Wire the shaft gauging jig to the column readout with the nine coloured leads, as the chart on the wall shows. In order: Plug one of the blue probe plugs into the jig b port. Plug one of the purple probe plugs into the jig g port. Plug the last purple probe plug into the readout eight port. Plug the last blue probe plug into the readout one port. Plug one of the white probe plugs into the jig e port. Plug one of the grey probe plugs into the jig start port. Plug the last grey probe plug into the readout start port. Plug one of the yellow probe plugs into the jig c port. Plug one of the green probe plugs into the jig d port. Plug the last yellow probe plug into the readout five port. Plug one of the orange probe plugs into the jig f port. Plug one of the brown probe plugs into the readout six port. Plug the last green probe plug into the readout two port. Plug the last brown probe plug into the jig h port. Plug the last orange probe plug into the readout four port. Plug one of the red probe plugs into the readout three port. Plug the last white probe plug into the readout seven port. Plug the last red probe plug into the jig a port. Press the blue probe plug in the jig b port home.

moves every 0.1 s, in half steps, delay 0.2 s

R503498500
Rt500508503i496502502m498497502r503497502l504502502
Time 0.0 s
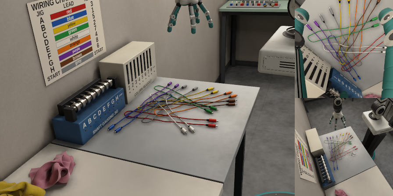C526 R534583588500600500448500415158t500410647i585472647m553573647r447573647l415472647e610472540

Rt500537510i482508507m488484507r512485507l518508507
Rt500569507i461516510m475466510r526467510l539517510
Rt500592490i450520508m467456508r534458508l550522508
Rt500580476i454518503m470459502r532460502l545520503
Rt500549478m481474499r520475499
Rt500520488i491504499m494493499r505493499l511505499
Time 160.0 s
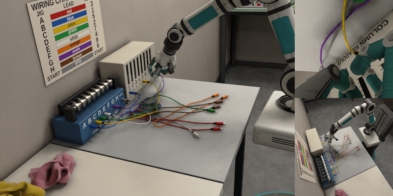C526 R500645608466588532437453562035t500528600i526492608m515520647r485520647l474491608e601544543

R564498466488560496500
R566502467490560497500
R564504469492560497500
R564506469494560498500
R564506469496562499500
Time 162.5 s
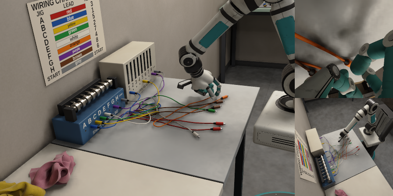C526 R556665582543587525574450545035t500528600i526492608m515520647r485520647l474491608e601544538

hold
Rm495494500r505494500
Rm492490496r508490496
Rm490487492r510487492
Rm490487491r510487491
R503500500m488488490r511488490
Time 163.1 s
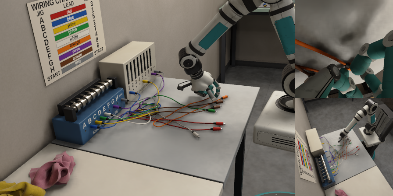C526 R556665582543587526574450545027t500528600i526492608m512515646r488515646l474491608e601544538

Rm485491490r514491490
Rm482494489r517494490
Rm482494489
hold
hold
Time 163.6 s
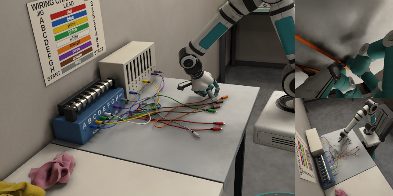C526 R556665582543587526574450545018t500528600i526492608m510505641r489505641l474491608e601544538

R501482498498494503500
R499464494496486505500
R496454489494468508500
R493458482494452508500
R490462480492444507500
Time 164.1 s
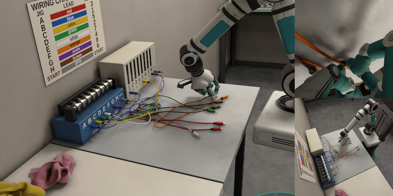C526 R555661581539588527571453552018t500528600i526492608m510504641r489505641l474491608e608541535

R490468480492442507500
R489472481494442505500
R487474480492442504500
R485478481492442501500
R486480482493442502500
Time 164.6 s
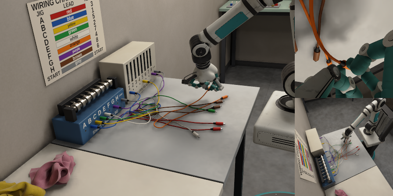C526 R551652575516592536537461584018t500528600i526492608m510504641r489505641l474491608e625539529

R485480481494442501500
R483482482494442501500
R481484483494440501500
R481484483496440499500
R481486483497442500500
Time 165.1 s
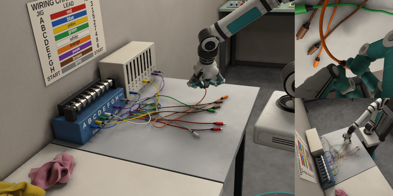C526 R546647570495594534486466593018t500528600i526492608m510504641r489505641l474491608e636539526

R478488483498442499500
R475488483500440500500
R474488485499440502500
R474490485499440502500
R469490484502440501500
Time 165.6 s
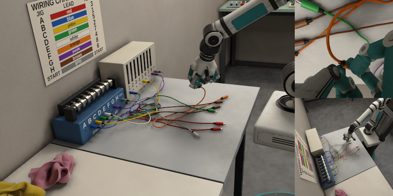C526 R539643565479595525438467572018t500528600i526492608m510504641r489505641l474491608e640539524

R467492484503442502500
R465494483500442503500
R463494482499440504500
R462494481501440506500
R459496481501442508500
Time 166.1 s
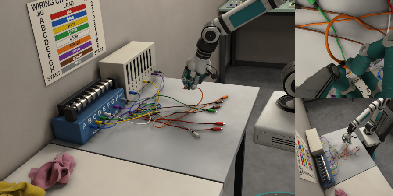C526 R529641559467594511410466528018t500528600i526492608m510504641r489505641l474491608e637539525

R455496480500442510500
R451498478498444509500
R450500477498444509500
R445500473497446510500
R442502471494448511500
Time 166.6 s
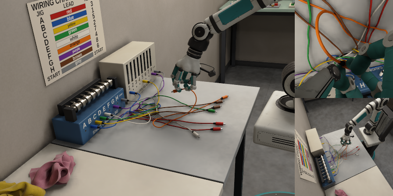C526 R516641553460591491411459479018t500528600i526492608m510504641r489505641l474491608e626539529

R437504467493450512500
R432506463493456512500
R430508457493474510500
R429510451494490508500
R430510449494496508500
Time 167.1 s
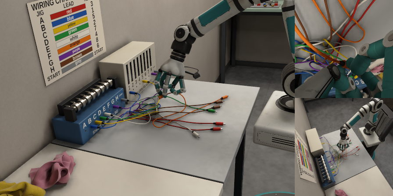C526 R500642544461587470431451447018t500528600i526492608m510504641r489505641l474491608e611540534

R432512448494500508500
R433514449494502508500
R433516449494500508500
R432518448493500510500
R434518447493502510500
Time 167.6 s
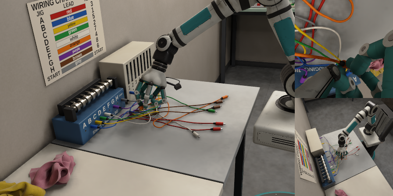C526 R478646529457582463437443447018t500528600i526492608m511504641r489505641l474491608e592547535

R440514449494502508500
R448510456494502508500
R461506468495500506500
R477502477498502503500
R500496487504506495500
